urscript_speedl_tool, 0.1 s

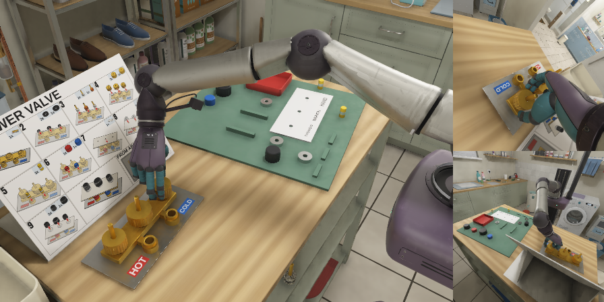R -157 656 663, -1 100 0, -2 0 -100, 56, tips 15 12 124, 23 82 125, 6 82 125, -10 41 66, -21 39 59. Base. Camera 1577, 0 64 77, 100 0 0

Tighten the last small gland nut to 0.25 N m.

speedl(in_tool([0.003, 0.006, -0.005, 0.06, 0.00, -0.12]), a=5)
rq_move(107)
set_thumb([0.000, 0.000, 0.000])
set_index([0.000, 0.000, 0.000])
set_middle([0.000, 0.000, 0.000])
set_ring([0.000, 0.000, 0.000])
set_little([0.000, 0.000, 0.000])
set_base([0.000, 0.000, 0.00])
